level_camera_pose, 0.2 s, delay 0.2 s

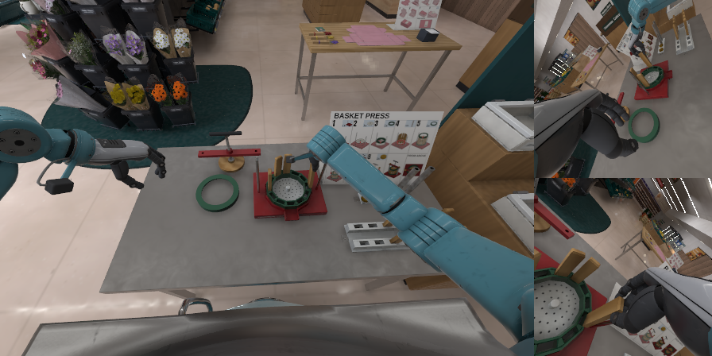R 164 508 443, 14 99 1, 13 -3 99, 10, tips 15 30 124, 24 66 126, 6 44 124. L -290 384 290, 0 100 0, -67 0 -74, 35, tips 15 -22 124, 24 -72 125, 7 -72 125. Base. Head -3 53. Camera 696, 0 80 60, 100 0 0
R541627361514599501513497599010t500500500i500500500m500500500 L427596322500600500433500426035t500500500i500500500m500500500 B500500500 E500500

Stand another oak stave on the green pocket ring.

R541628361509600504516494598000t502513497i498487496 Lm500499500
